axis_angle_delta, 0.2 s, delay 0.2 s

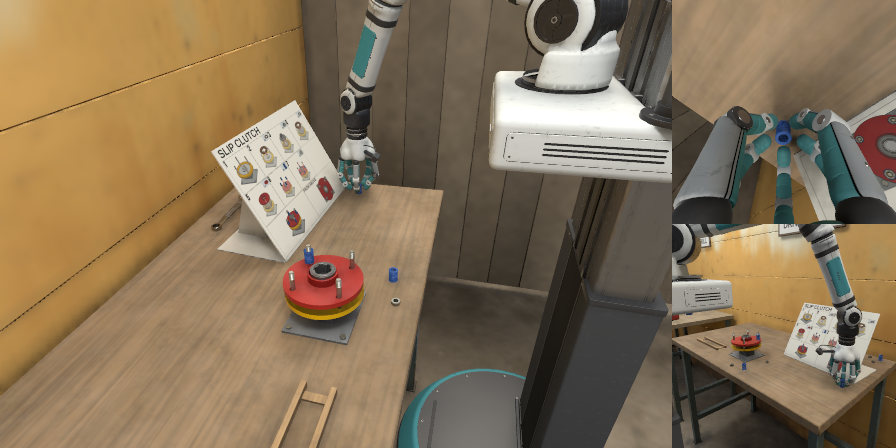R 508 -298 29, -1 0 -100, 99 -14 -1, 34, tips 0 -25 146, 23 -7 147, 15 20 147, -15 20 147, -23 -8 147. Base. Camera 191 834 591, 28 -81 -51, -95 -30 -4

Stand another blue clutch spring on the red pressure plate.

position: 0.0 0.1 -0.4; rotation: -0.72 -0.69 -0.13 0.1; gripper: 3.4; index: 0.0 0.0 0.0; middle: 0.0 0.0 0.0; ring: 0.0 -0.1 0.0; little: 0.0 0.0 0.0
